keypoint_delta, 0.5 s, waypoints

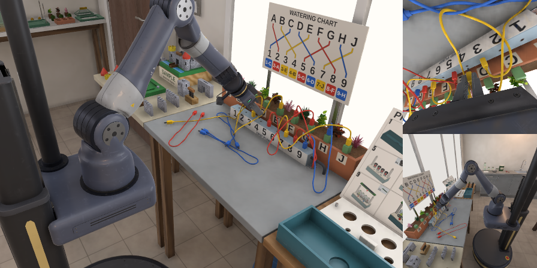R 224 616 1162, 62 76 20, -30 0 95, 12. Base. Camera 1532, 1 53 85, 100 -1 0

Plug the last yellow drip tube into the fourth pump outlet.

R503508499504492514510492492 B500500500
